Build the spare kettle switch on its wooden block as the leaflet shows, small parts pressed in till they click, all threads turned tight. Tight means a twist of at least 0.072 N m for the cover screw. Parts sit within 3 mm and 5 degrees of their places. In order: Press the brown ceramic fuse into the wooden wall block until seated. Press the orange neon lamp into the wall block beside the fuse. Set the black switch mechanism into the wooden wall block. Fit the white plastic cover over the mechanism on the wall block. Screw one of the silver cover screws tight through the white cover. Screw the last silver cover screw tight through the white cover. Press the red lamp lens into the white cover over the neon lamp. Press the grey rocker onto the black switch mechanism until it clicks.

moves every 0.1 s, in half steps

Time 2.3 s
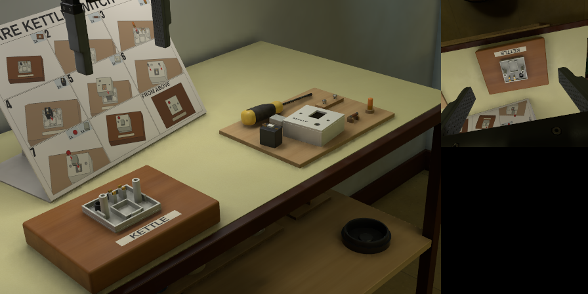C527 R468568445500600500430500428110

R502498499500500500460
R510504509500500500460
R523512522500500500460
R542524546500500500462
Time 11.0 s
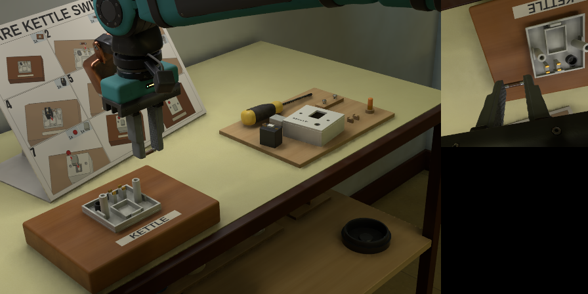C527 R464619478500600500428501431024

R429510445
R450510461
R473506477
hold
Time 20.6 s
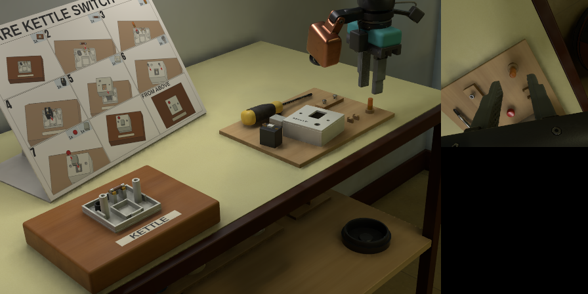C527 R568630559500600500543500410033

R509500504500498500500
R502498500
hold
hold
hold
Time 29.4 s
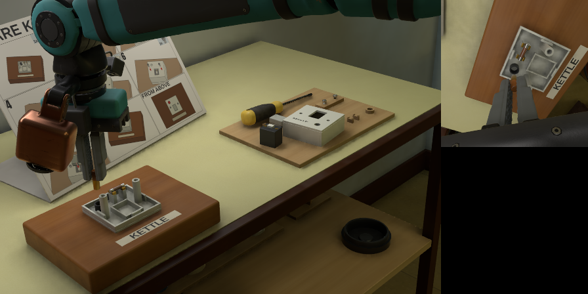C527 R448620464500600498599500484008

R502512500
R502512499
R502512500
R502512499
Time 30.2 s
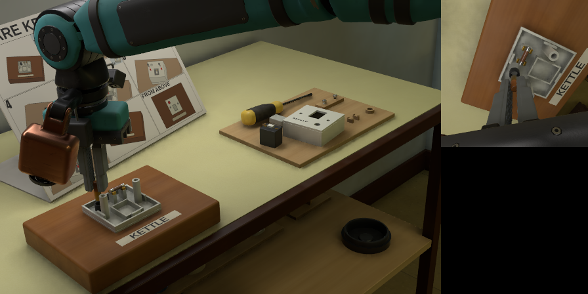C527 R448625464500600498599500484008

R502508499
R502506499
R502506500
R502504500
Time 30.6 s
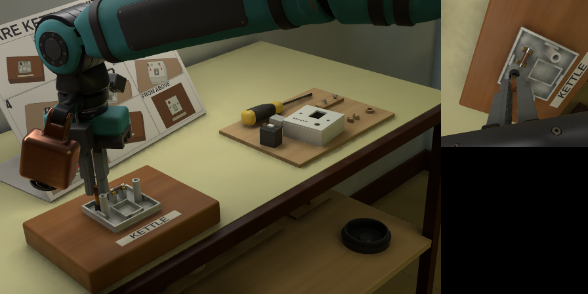C527 R448627464500600498599500484008

R502504500
R502504500
R502506500
R502504500
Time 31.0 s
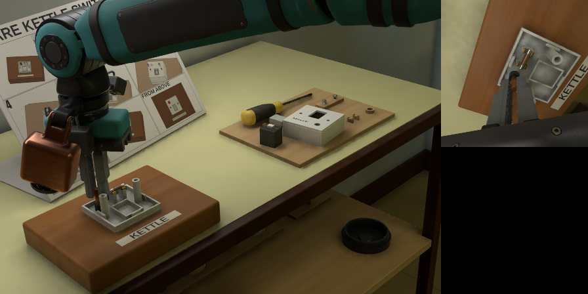C527 R448628464500600498599500484008

R502504499
R502504499
R502504499
hold
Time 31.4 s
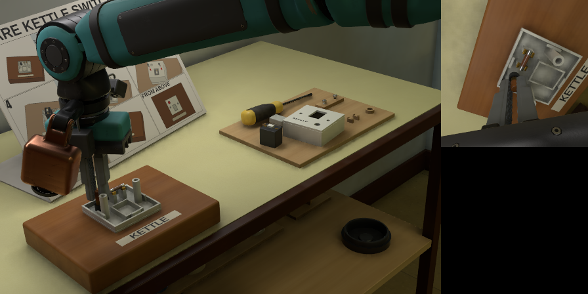C527 R448629464500600498599500484008

R502498500
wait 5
R502502499
R502506499
R502510499
R502514499
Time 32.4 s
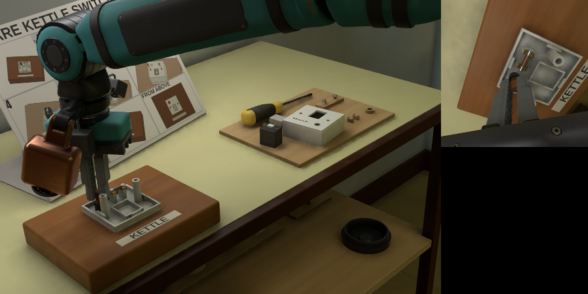C527 R448629464499600498599500484008

R502514499
hold
R502510499498500500500
R502508499
R502504499
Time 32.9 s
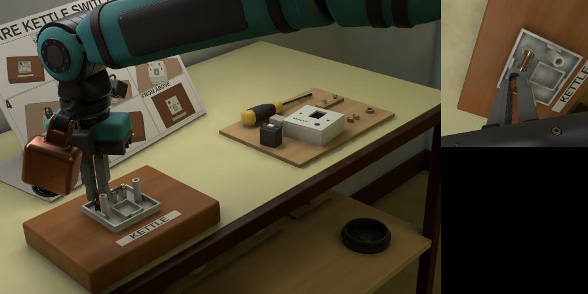C527 R448629464499600498599500484008

R502500499
hold
hold
hold
R502498499
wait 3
R502498499500500500540
R502498499500500500540
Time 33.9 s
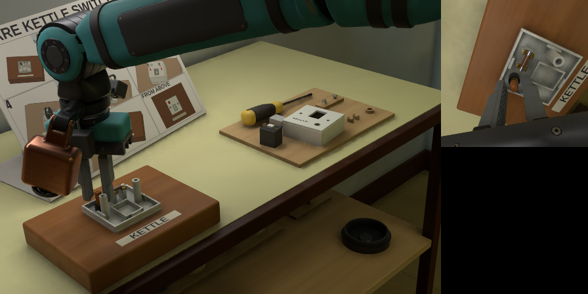C527 R448629464500600498599500484021

R502496500500500500528
R502496500
R502490500
R502478499
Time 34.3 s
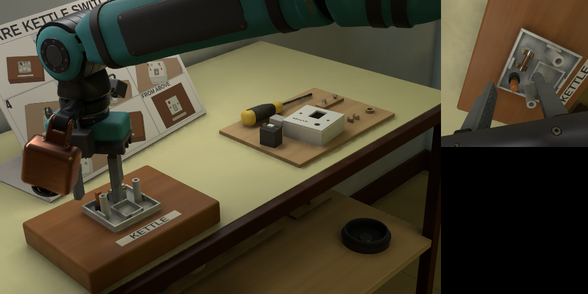C527 R448629464500600498599500484049

R509460506
R524440520500502500500
R545432542500506500500
R570440567500512500500
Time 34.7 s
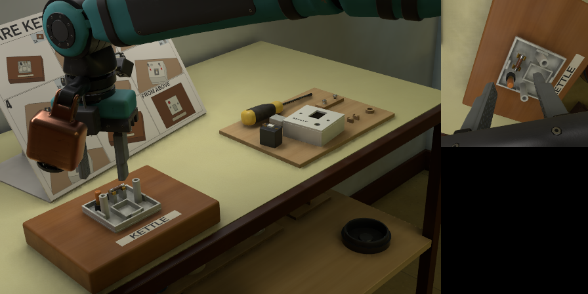C527 R451621467500600498599500483049

R588458584500516500500
R600478595500520500500
R606494596502522500500
R608504597502522499500
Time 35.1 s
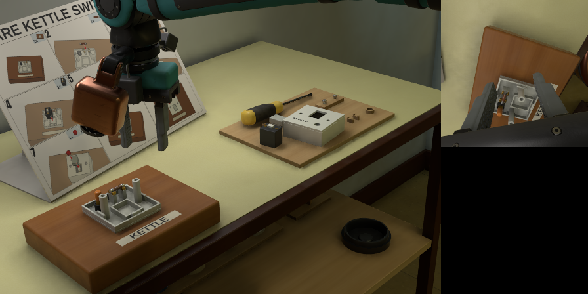C527 R465617481499600497596500474049

R606514596502522499500
R605520598502522499500
R605524598502522499500
R605524598502522499500
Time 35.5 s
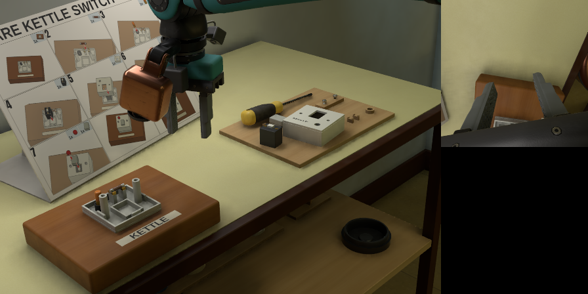C527 R484620498499600498592500461049

R606526596502522499500
R606528596502522499500
R606528596502522499500
R604530596502522499500
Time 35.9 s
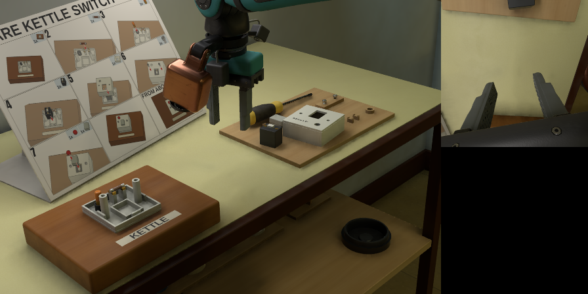C527 R498624511499600499587500451049

R597530590502520499500
R587528579502518499500
R572524565502514499500
R554518548502510499500
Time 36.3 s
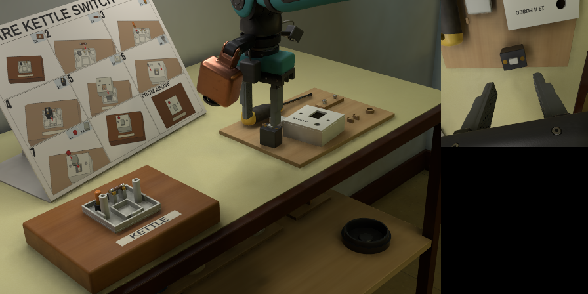C527 R514629526499600500582500442049

R535512531
R520506517
hold
hold
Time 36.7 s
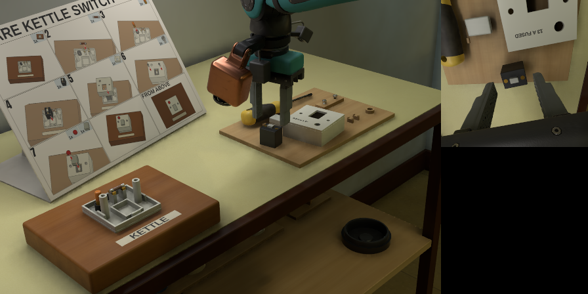C527 R517630529500600500581500441049

hold
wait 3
R497498495
hold
hold
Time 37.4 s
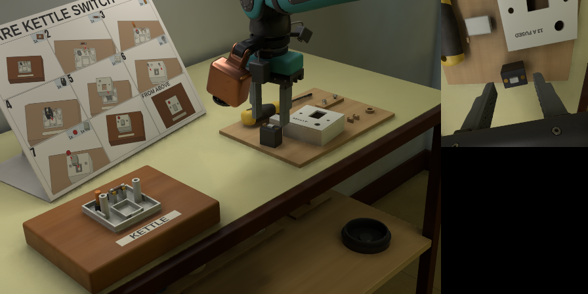C527 R517630529500600500581500441049

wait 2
R500508498
R500516498
R500524498
R500526498
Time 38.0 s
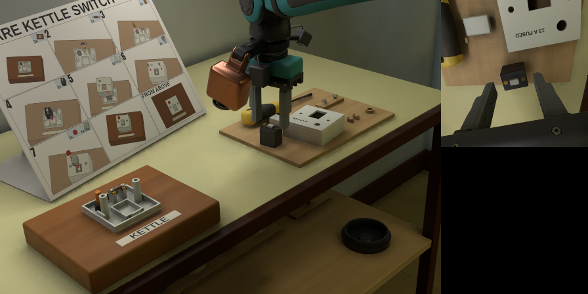C527 R517633529500600500581500441049

R500522498
R500518498
hold
hold
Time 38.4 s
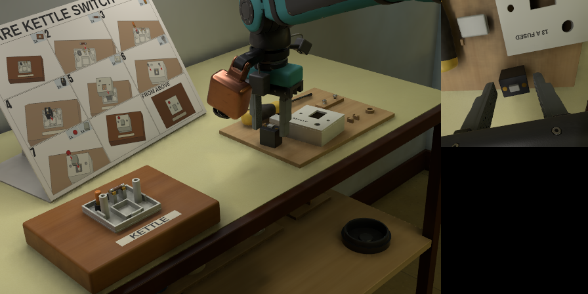C527 R517636529500600500581500441049

hold
R500498498
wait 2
R500498498500500500481
hold
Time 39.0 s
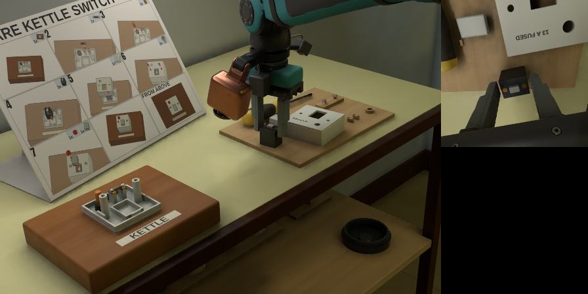C527 R517636529500600500581500441040

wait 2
R500494498
R500486498
R492476490
R480464474
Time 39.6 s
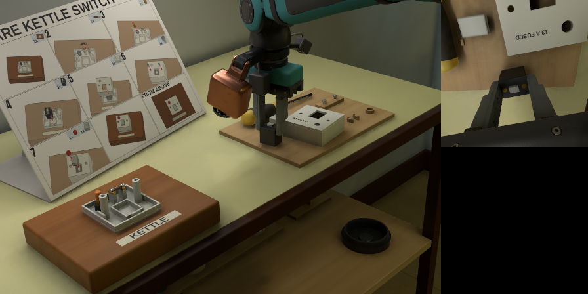C527 R517635529500600500581500441033

R461454451500502500500
R442450428500506500500
R428450410
R417452401500508500500
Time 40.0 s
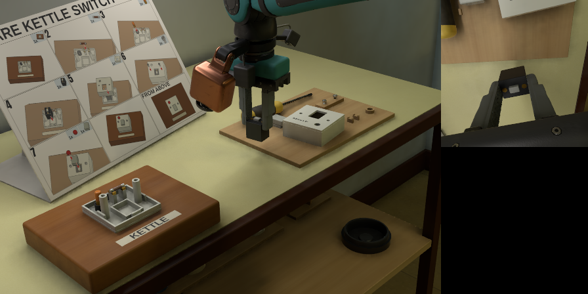C527 R509628520500600500579500439033

R414454396500508500500
R412458396500508500500
R413460394500508502500
R413460394500508502500
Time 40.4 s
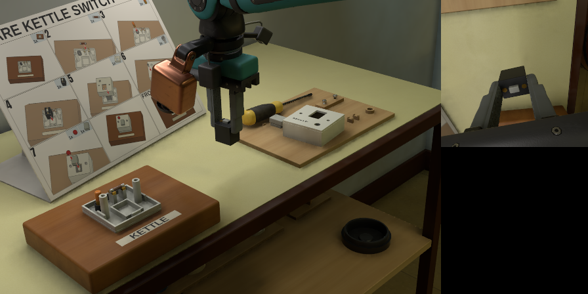C527 R495622504501600501577500436033

R413464394498508501500
R413464394
R411468393498506500500
R412472392500508500500
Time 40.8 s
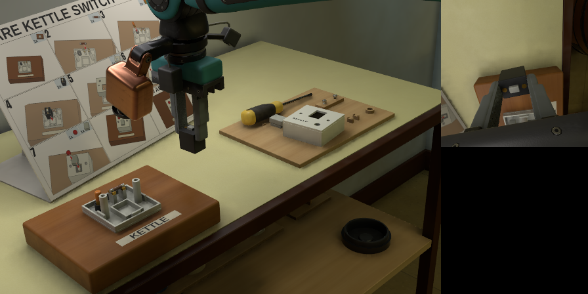C527 R481616487500600500574500433033

R411478393500508502500
R413484394500508502500
R419494402500506502500
R429504412498506501500
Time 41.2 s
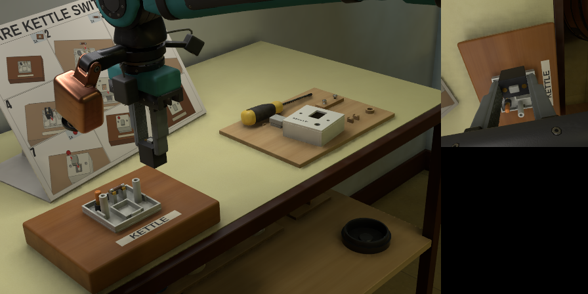C527 R467613471500600501571500430033

R443512430
R459516451498504501500
R475514469500502500500
hold
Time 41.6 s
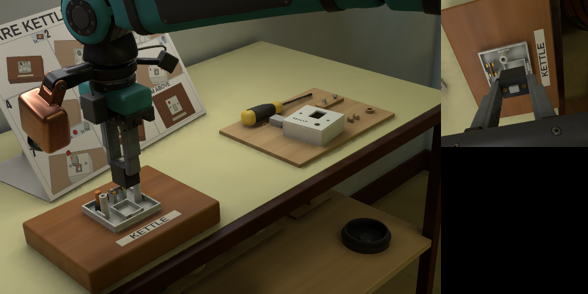C527 R459616462500600500570500428033

hold
hold
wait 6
R504498501
hold
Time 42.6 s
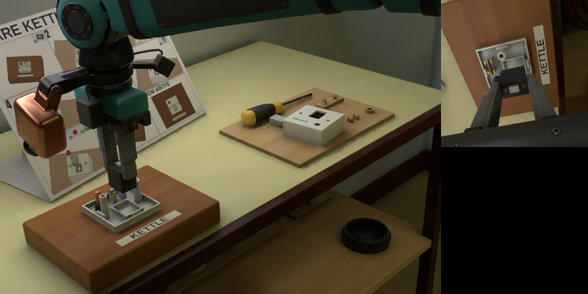C527 R459616461500600500570500428033

hold
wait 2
R502500500
R502504499
R502508499
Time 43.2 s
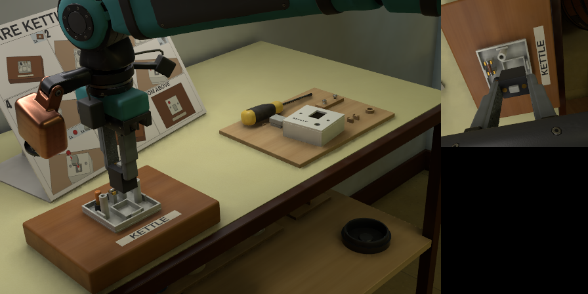C527 R459617461500600500570500428033

R502512499
R502512500
R502512500
R502512500
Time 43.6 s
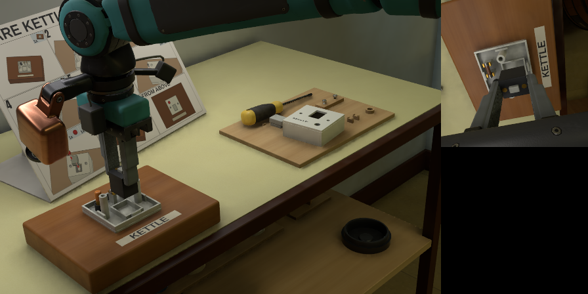C527 R459619461500600500570500428033

R502512499
R502512499
R502514499
R502514500
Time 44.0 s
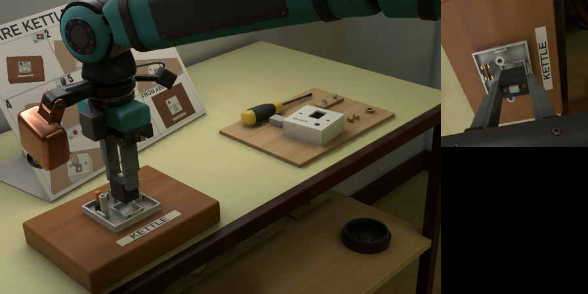C527 R459621461500600500570500428033

R502514500
R502512500
R502512499
R502510499
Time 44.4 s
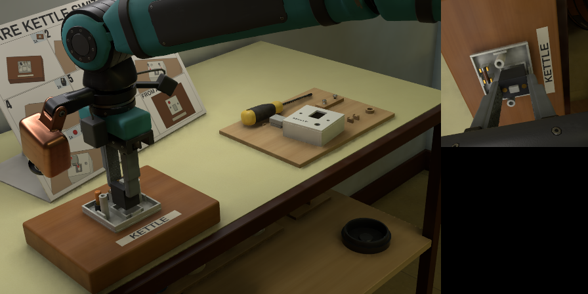C527 R459624461500600500570500428033

R502508499
R502506500
R502506500
R502506500
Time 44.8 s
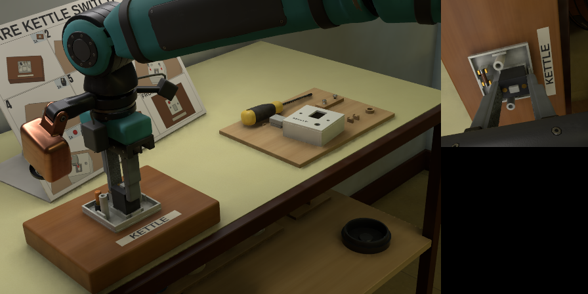C527 R459626461500600500570500428033

hold
R502504499
R502504499
R502504499
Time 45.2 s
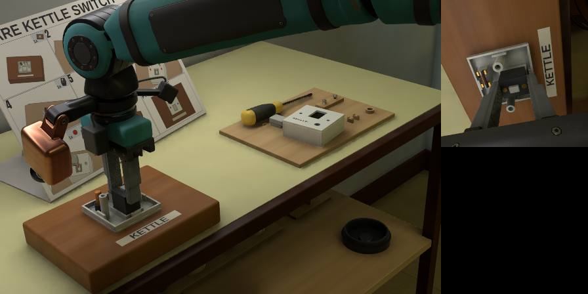C527 R459627461500600500570500428033

R502504500
R502504500
R502504500
R502504499
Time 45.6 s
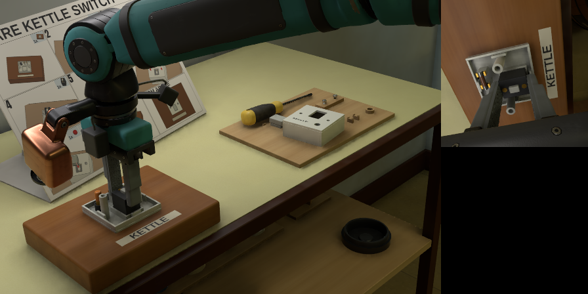C527 R459628461500600500570500428033

hold
R502498500
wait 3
R502498499
hold
R502498499500500500540
R502498499500500500540
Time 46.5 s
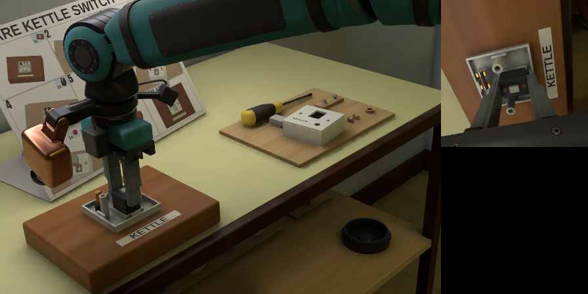C527 R459628461500600500570500428043

R502498499500500500540
R502498500500500500540
R502498500500500500527
hold
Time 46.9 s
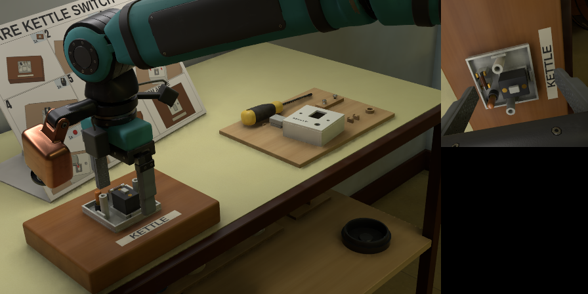C527 R459628461500600500570500428100

hold
R502496499
R502492499
R502476499
R509462506
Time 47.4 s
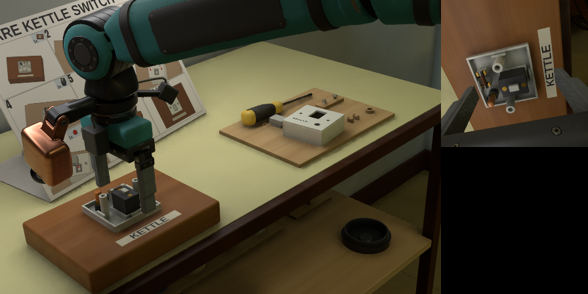C527 R459626461500600500570500428100

R530458528
R557464553500498502500
R582476578
R597486592500496500500
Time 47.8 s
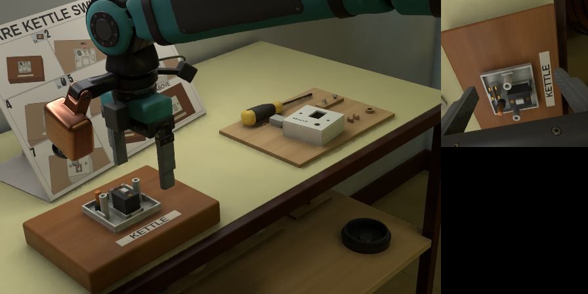C527 R467621470500600500570500429100

R603496598500496500500
R605502600500494498500
R607508601
R606510603502494499500
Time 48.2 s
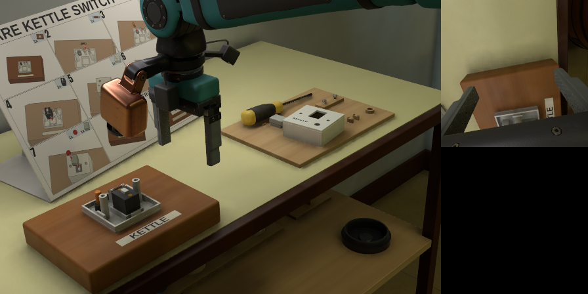C527 R484622485500600499572500431100

R606512603
R606512603502494500500
R607512601
R607512601500494498500
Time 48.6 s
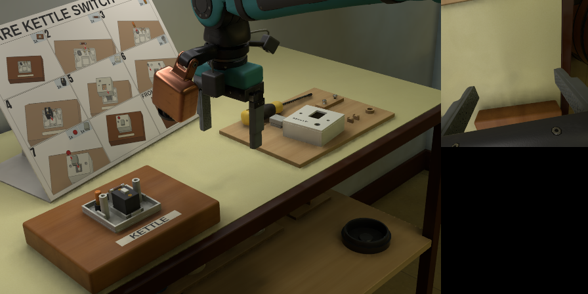C527 R500624502499600500574500433100

R605514600500494498500
R605516600
R605516600502496499500
R605516600502496499500
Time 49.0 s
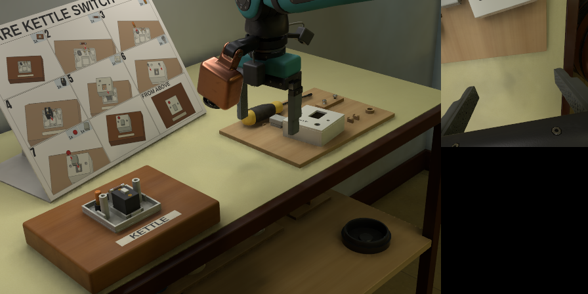C527 R515626515500600499576500435100

R605516600502494499500
R600518597
R590518586500496498500
R575516572
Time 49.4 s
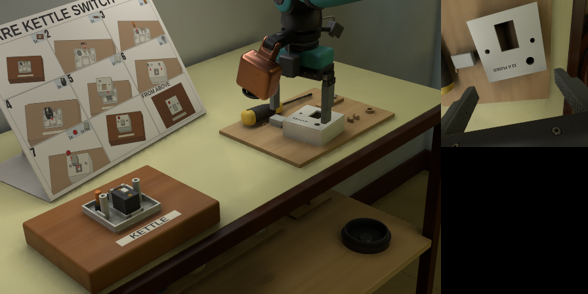C527 R532629532500600500577500437100

R557514553500498498500
R539512534
R522506518
hold
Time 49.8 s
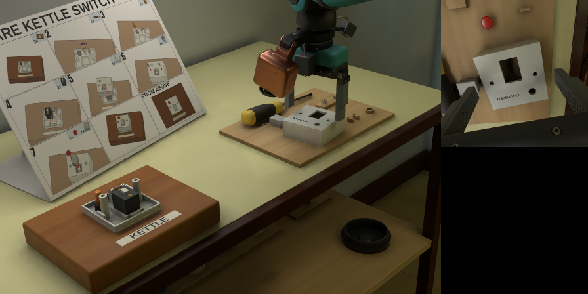C527 R538632538500600500578500437100

hold
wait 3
R499498498
R497498495
hold
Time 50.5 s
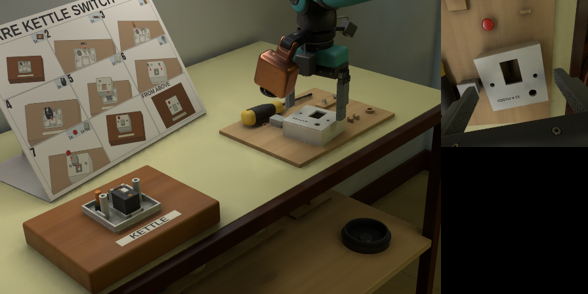C527 R538632539500600500578500437100

hold
R499496498
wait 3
R500508498
R500518498
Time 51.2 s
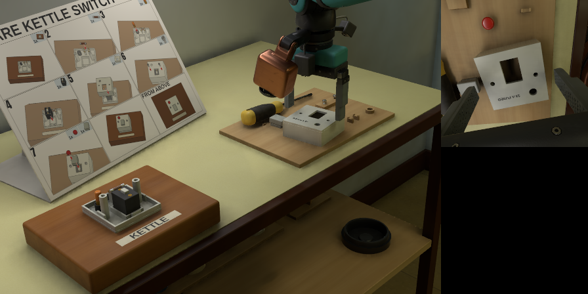C527 R538631538500600500578500437100

R500526498
R500526498
R501522496
R499518498
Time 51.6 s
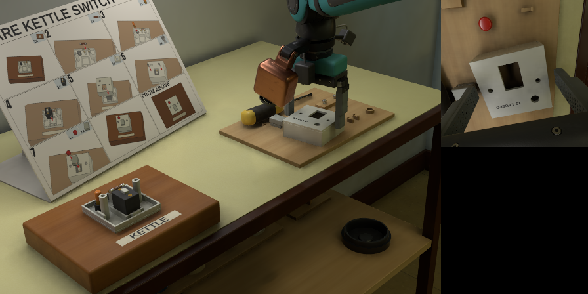C527 R538636538500600500578499437100

R499510498
hold
hold
hold
